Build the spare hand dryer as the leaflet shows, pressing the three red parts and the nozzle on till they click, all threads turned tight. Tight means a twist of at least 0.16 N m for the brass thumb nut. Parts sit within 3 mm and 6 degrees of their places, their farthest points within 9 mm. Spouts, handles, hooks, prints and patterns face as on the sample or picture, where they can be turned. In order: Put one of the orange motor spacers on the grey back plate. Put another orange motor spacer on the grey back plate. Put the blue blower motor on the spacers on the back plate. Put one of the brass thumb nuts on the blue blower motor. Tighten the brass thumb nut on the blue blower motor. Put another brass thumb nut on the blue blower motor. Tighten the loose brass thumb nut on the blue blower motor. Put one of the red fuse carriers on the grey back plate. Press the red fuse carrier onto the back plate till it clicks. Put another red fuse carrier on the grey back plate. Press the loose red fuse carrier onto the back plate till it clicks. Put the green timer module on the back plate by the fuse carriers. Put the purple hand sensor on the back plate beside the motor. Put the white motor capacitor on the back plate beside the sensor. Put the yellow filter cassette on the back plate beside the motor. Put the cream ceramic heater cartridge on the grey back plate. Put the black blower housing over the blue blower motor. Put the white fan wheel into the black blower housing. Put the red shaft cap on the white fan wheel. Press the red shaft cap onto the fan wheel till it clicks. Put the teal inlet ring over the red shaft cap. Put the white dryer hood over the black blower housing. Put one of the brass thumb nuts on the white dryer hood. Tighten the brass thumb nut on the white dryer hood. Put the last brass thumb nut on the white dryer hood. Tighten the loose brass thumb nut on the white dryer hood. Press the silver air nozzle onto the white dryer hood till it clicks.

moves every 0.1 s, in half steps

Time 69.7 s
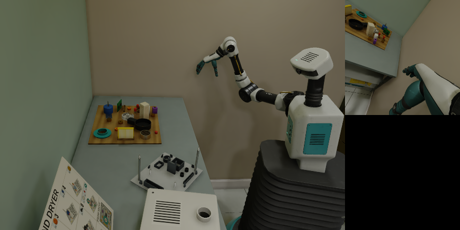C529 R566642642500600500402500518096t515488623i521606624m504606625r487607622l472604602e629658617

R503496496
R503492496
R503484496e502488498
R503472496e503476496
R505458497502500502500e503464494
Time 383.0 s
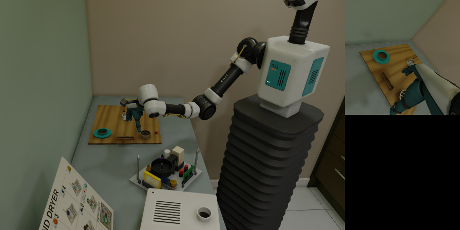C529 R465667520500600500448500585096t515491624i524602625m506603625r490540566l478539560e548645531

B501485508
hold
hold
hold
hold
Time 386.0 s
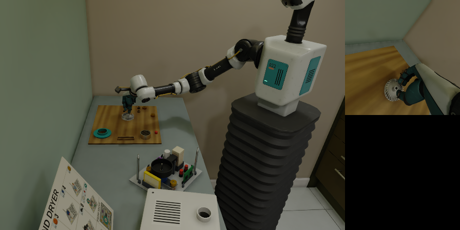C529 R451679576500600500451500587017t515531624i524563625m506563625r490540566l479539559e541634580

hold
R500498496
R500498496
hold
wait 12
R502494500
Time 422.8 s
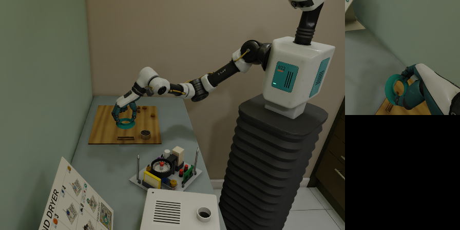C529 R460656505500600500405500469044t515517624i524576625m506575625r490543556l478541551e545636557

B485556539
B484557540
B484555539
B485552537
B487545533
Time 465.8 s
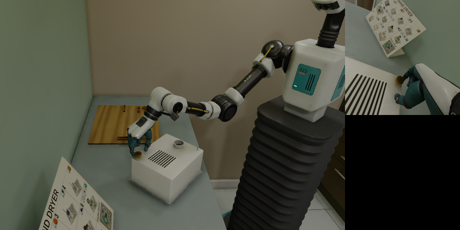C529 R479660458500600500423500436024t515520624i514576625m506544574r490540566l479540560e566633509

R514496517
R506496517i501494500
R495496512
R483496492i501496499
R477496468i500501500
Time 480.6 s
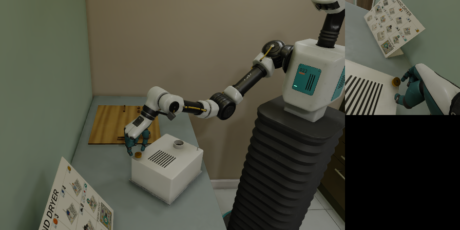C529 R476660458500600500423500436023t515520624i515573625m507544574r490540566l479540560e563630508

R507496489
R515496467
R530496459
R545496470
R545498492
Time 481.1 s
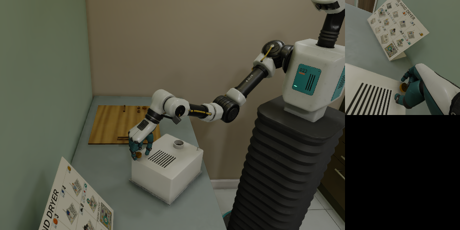C529 R482660451500600500423500436023t515520624i515573625m507544574r490540566l479540560e567631504

R527496511
R504496516
R489496513
R481498508
R481498512
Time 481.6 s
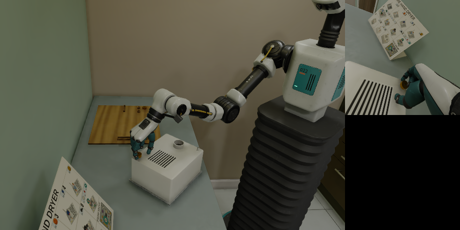C529 R482660453500600500423500436024t515520624i516575626m507544574r490540566l479540560e567633506

R484498517
R490496521
R496496524i500496499
R502496524i500496499
R508496521i500495499
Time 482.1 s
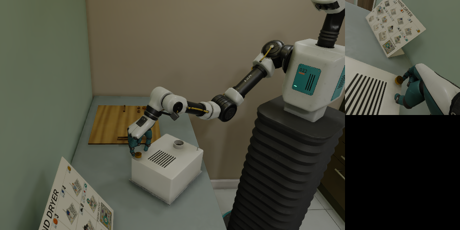C529 R479660459500600500423500436024t515520624i515576625m507544574r490540566l479540560e566633509

R514496517i500494500
R512496517
R501496516i501494500
R488496503
R476496480i501500500
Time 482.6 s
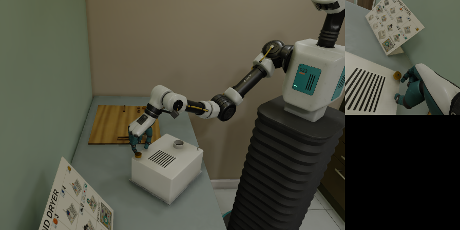C529 R479660461500600500423500436021t515520624i515570625m507544574r490540566l479540560e565634512

R482496458i500503500
R501496446
R527496452
R547494472
R547496494
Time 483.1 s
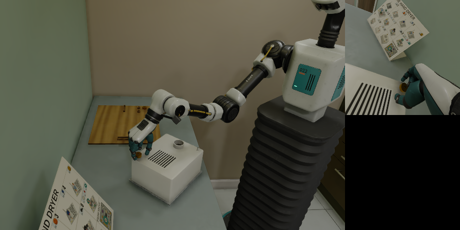C529 R482660451500600500423500436023t515520624i515573625m507544574r490540566l479540560e567631504

R527496511
R502496516
R489498511
R483498508
R481496512
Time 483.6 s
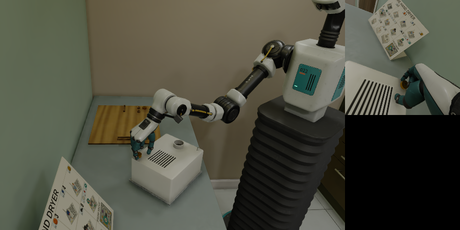C529 R482660453500600500423500436024t515520624i516575625m507544574r490540566l479540560e568633506

R482496518i499499500
R488496521
R496496524i499496500
R502496522
R508496521i500495499
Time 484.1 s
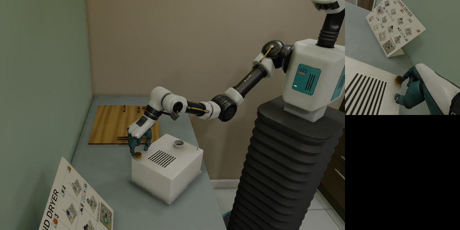C529 R479660459500600500423500436024t515520624i514576626m507544574r490540566l479540560e565633509

R514496517i500495499
R512498517i501495499
R501496516i501495500
R488496503
R476496480i500501500
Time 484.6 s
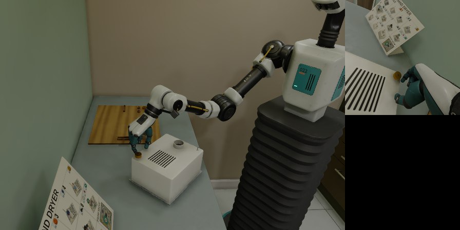C529 R479660461500600500423500436021t515520624i515570625m507544574r490540566l479540560e565634512

R482496456
R501494446i500503500
R529496452
R547494472
R545496494
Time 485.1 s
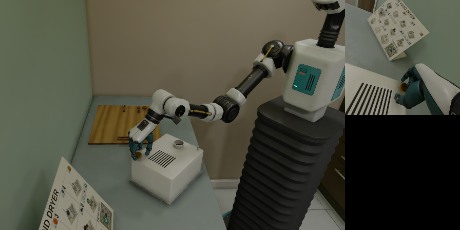C529 R482660451500600500423500436023t515520624i515573625m507544574r490540566l479540560e567632504

R527496511
R504498516
R489498513
R481496508
R479496512i499499500
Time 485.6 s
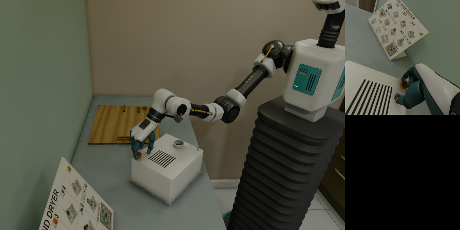C529 R482660453500600500423500436024t515520624i516575625m507544574r490540566l479540560e567633506

R484498517
R490496521i499497500
R496496524
R502496524i500495499
R508496521
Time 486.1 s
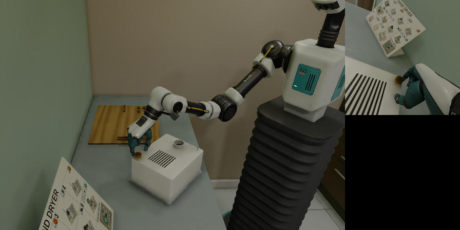C529 R479660459500600500423500436024t515520624i514575625m507544574r490540566l479540560e565633509

R514496517i500494499
R513496515
R501496516i501495500
R488496503
R476496480i501500500
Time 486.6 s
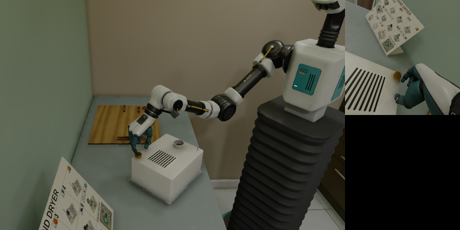C529 R479660461500600500423500436021t515520624i515570625m507544574r490540566l479540560e565634512

R479496470i500503500
R488496479
hold
hold
hold
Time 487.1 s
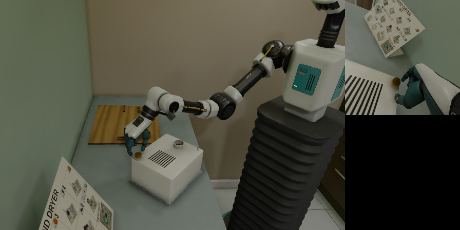C529 R476660458500600500423500436023t515520624i515573625m507544574r490540566l479540560e563630508

hold
hold
R510496477
R522494458
R540494460
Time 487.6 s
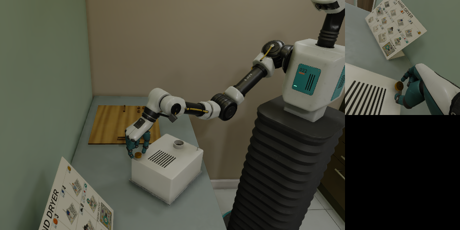C529 R478660453500600500423500436023t515520624i515573625m507544574r490540566l479540560e564630505

R550496479
R538498504
R515496515
R495496516
R485498509
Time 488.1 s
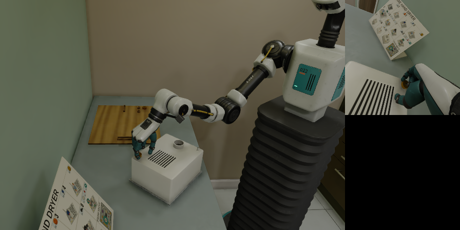C529 R483660453500600500423500436023t515520624i516574625m507544574r490540566l479540560e568634505

R481498510
R481498514
R486496519i499498500
R492496521
R500496524i499496500
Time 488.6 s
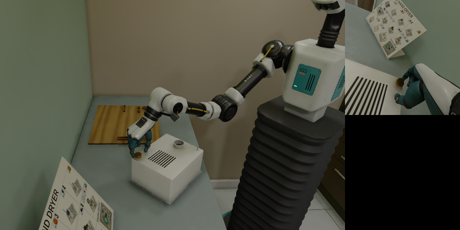C529 R479660457500600500423500436024t515520624i515576625m507544574r490540566l479540560e566632507

R506496523
R510496519i500495500
R513496515i501495500
R506496517
R495496514i501495499
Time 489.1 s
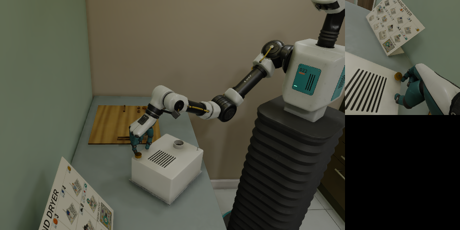C529 R480660462500600500423500436022t515520624i515572626m507544574r490540566l479540560e566635511

R483496492i501497499
R477496468i500501500
R491496449i500503500
R513496447
R538496461
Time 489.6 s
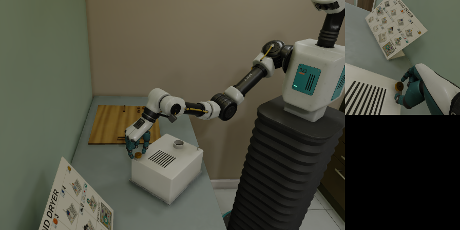C529 R478660453500600500423500436023t515520624i515573625m507544574r490540566l479540560e564630505

R550494483
R538496504
R517496516
R495498514
R485498509
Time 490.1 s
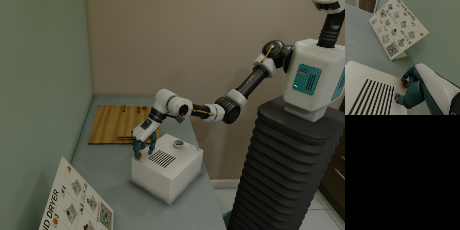C529 R483660453500600500423500436023t515520624i516573625m507544574r490540566l479540560e569634506

R481496510
R481498514
R486496519i499498500
R492496521
R500496524i499497500
